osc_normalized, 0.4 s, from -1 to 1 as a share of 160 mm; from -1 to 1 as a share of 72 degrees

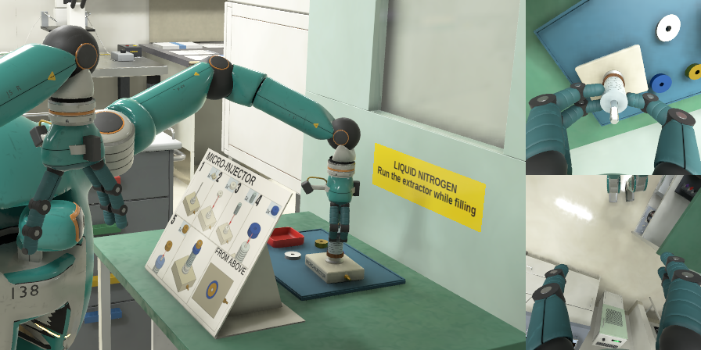R 354 -114 326, 0 0 -100, 0 100 0, 126, tips 0 -75 146, 12 74 147, -12 74 147. L 284 680 88, -1 0 -100, -58 81 0, 25, tips 0 23 130, 12 -19 131, -12 -18 131. Base. Camera 1189 -831 696, -57 78 -26, 80 60 3

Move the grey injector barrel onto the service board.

[0.000, 0.000, 0.000, 0.000, 0.000, 0.000, -1.00, 0.000, 0.000, 0.000, 0.000, 0.000, 0.000, 0.000, 0.000, 0.000, 0.000, 0.000, 0.000, 0.000, 0.000, 0.000, 0.86, 0.000, -0.036, -0.011, 0.000, 0.018, -0.004, 0.000, -0.006, -0.004, 0.000, 0.000, 0.000]
